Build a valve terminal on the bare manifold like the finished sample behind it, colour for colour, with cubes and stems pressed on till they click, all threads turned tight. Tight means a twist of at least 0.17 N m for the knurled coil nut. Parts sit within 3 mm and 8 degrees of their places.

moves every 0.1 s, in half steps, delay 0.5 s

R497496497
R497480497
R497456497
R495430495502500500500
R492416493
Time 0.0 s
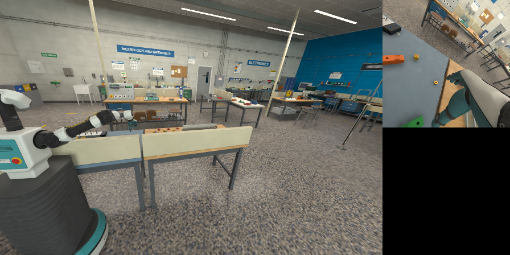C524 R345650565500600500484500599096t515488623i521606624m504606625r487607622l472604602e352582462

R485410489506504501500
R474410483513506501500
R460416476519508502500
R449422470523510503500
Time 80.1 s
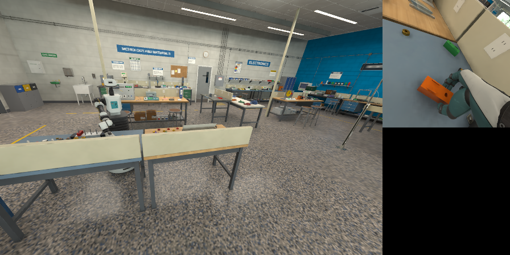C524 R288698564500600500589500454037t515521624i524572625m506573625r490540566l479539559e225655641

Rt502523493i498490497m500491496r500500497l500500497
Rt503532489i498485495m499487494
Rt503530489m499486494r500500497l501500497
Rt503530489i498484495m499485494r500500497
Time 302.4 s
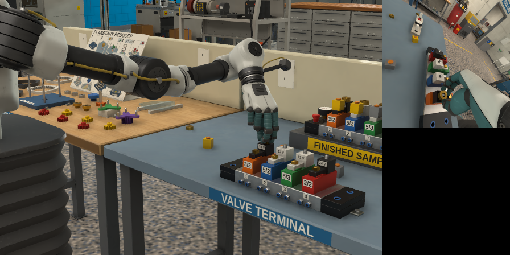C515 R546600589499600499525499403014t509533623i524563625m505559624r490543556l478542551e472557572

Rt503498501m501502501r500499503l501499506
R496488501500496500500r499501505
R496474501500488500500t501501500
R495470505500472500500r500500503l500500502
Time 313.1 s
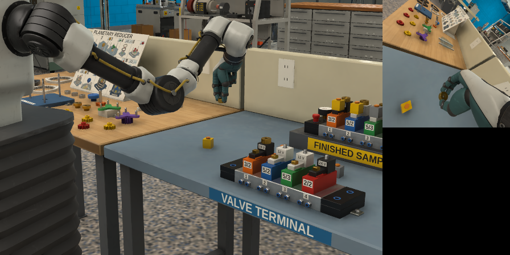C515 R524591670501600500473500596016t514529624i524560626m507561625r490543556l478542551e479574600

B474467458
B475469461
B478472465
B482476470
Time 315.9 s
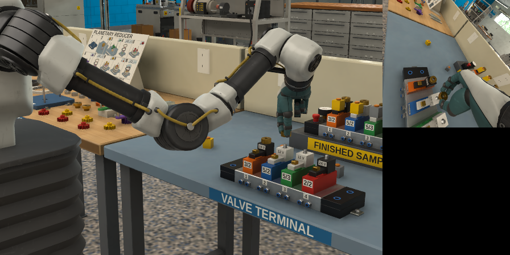C515 R557592579501600500503500600016t515529624i524560626m507561625r490543556l478542551e493574524

R498506500
hold
hold
R498498501500532500500t504524492i497486495m499489496
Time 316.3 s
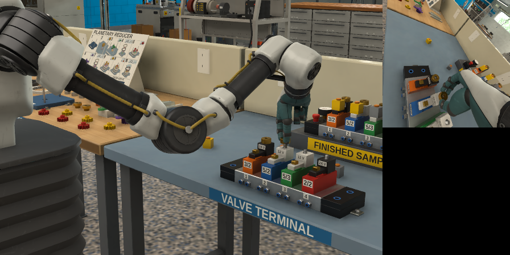C515 R557597579499600500504500600016t515529624i524560626m507561625r490543556l478542551e492576524

R498498501500562500500t504527490i497485494m499488495
R498498501500562498500
R498498501500548498500t504528489
R498498501500540500500
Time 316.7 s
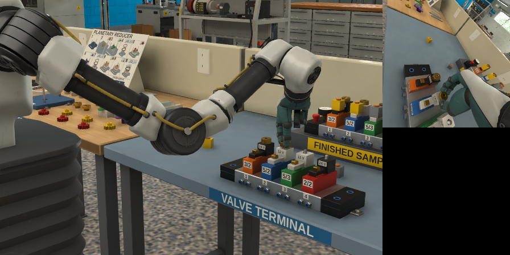C515 R557598579499600500504500600016t515529624i524560626m507561625r490543556l478542551e491576524

R498498501500538500500
R498496501500538500500
R498496501500542500500
R498498500500568500500
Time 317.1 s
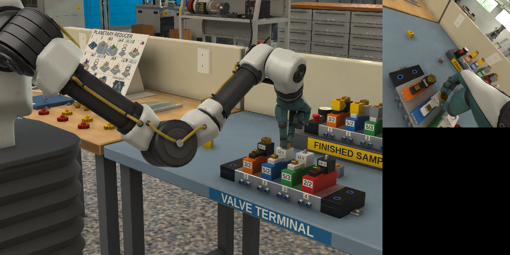C515 R557598579499600500534500594016t514529624i524559626m506560625r490543556l478542551e487582522

R498498500498596500500
R498498500498610500500
R498498500498614500500
R498498500498612500500
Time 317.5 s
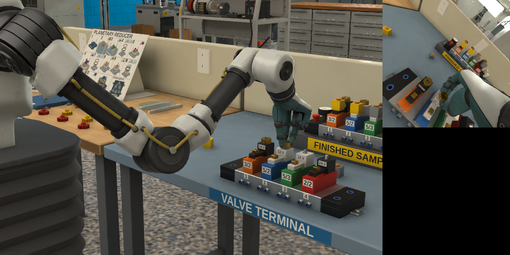C515 R557598579499600501562500579016t514529624i524559625m506560625r490543556l478542551e483586524

R498498500498612500500
R498498500498614500500
R498498500498612500500
R498498500498602500500
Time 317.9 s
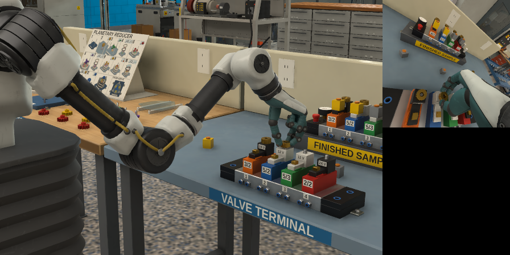C515 R557598578499600501597501524016t514529624i524559625m506560625r490543556l478542551e475589535

R496498499498588500500
R496498499500576500500t508528489
R498498500500562500500
R498498500500550500500
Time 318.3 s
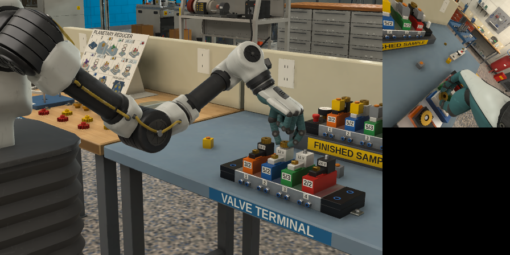C515 R557598578500600501585501447015t513529624i524559625m506560625r490543556l478542551e473582549

R498496500500542500500
R498496500500530500500
hold
hold
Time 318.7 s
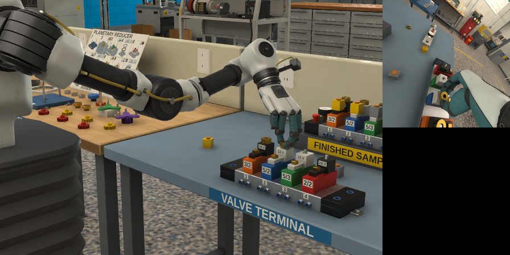C515 R557598578500600500545500411015t513529624i524559625m506561625r490543556l478542551e479566558

R498498500502500500500
hold
hold
Rt505518494i498490496m499492496
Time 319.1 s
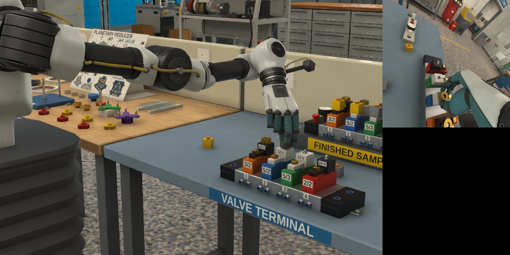C515 R557598578500600499516499401015t514530624i524559626m506561625r490543556l478542551e484550561

Rt501504499i499498499m500498499
Rt500499500i500501500m500501500
Rt500497500i500503500m500503500
Rt501494500i500509500m500507500r500499501l500500501
R496496499t501493500i500511500m500509500r500498504l500499504
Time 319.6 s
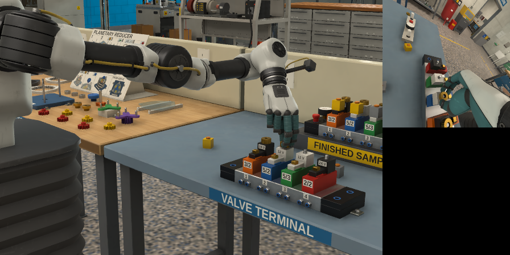C515 R557598578500600500515500401016t514529624i525559625m506561625r490543556l478542551e484549562

Rt501497500i499507500l500499503
Rt501500500i499502500m500502500r500499506l501498505
Rl500500503
Rr500500504l500500503
hold
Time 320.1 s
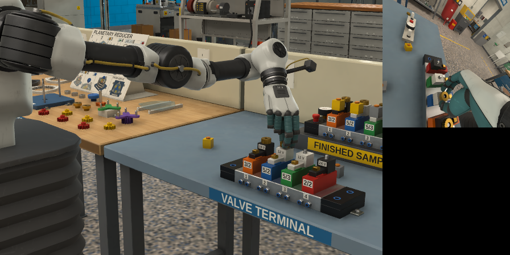C515 R557599578500600500515500401024t514525624i525564625m506565625r490543556l478542551e484549562

Rr500500502
Rl501500501
Rr500499501
Rr500499501
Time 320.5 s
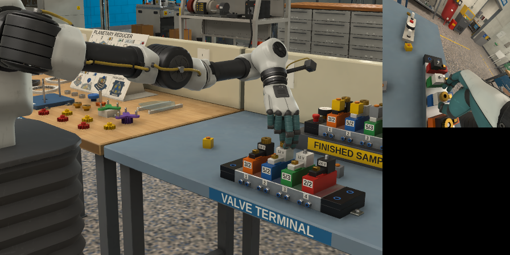C515 R557599578500600500515500401033t515523624i524571626m506571625r490541562l478540557e484549561

Rl500499501
R494496499
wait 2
R494496499500496500500t500501501i500498500m500498500
R494496499500488500500t500503500i500497500
R496496499500470500500t501514497i499492498m500493498r500501498l501500498
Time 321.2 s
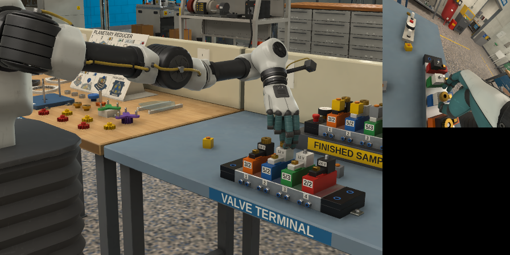C515 R557599578500600500515500401033t515523624i524571626m506571625r490540566l479540559e484549561

R496496499500456500500t500501500i501500500m501500500r499500500l501500500
R494498499500448500500i500502501r500500501l500500501
R495496497500444498500t499495501m500503501r500500501
R496496499500428498500t500498500i500501500
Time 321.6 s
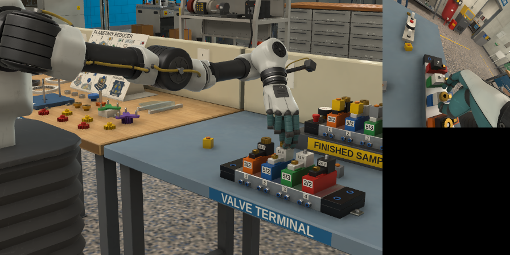C515 R557599578500600500516500401033t515523624i524570626m506571625r490540566l478539559e484550561

R498496501500412500500
R496496499498402500500
R496496499499396498500
R496498499500392498500
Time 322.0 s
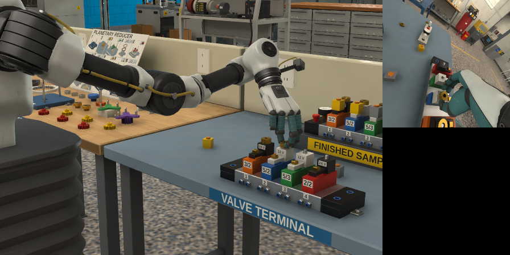C515 R557599578499600500543501410026t515526624i524568625m507568625r490540566l479539559e479565558

R498496500500392500500
R498496500500394500500
R498496500500394500500
R496496499500392500500
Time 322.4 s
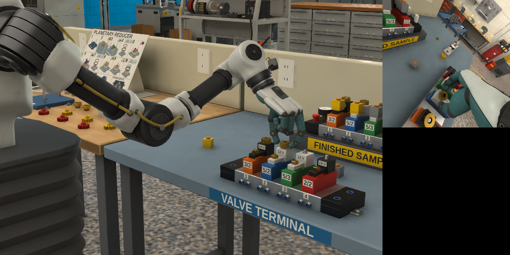C515 R557599578499600501581501441029t515524624i524568625m506569625r490540566l478539560e473581551

R496494501502392500500
R496496501502394500500
R498496500501394502500
R500496500500394502500
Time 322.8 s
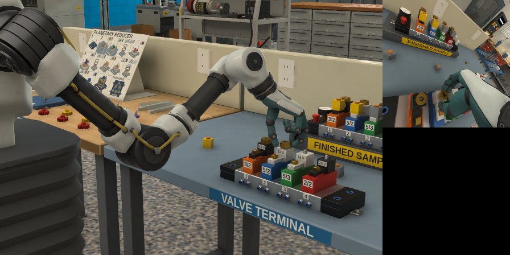C515 R557599578500600500598500522029t515524624i524569625m506569625r490540566l478539560e473589537

R500494500500396502500
R498494500502408500500
R498494500502420500500
R496496499500432500500
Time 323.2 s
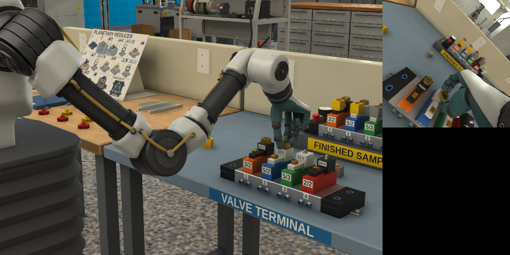C515 R556599578501600500555500583029t515524624i524569625m506569625r490540566l478539560e483587523

R496494501500448500500
R496494499500464500500
R496494499500476500500
R496496499500480498500
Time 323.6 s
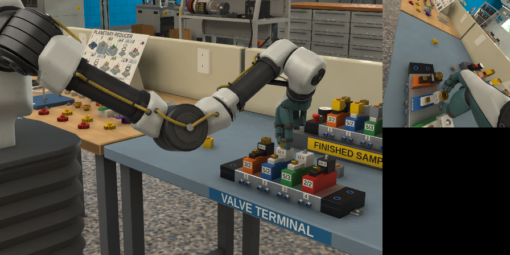C515 R557599578500600500486500599029t515524624i524569625m506569625r490540566l478539560e493573525

R496496499500482498500
R494496499498480500500
R490494498498482500500e511410525
Re505444514
